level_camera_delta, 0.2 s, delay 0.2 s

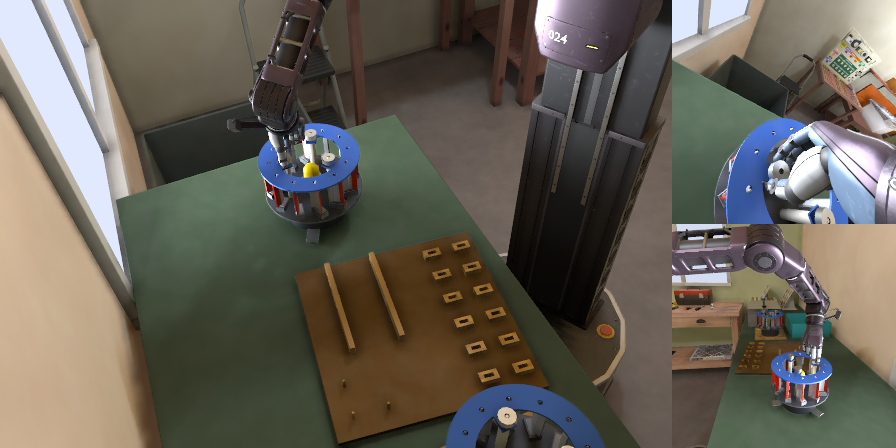R -173 821 952, -1 99 -13, -1 13 99, 18, tips 12 22 104, 20 52 105, 5 53 105, -9 36 47, -18 35 42. Base. Camera 1853, -6 73 68, 100 9 0

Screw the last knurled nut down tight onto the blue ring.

R500499499499499499505t500496500i500503500m500503500r500500500l500500500 B500500500
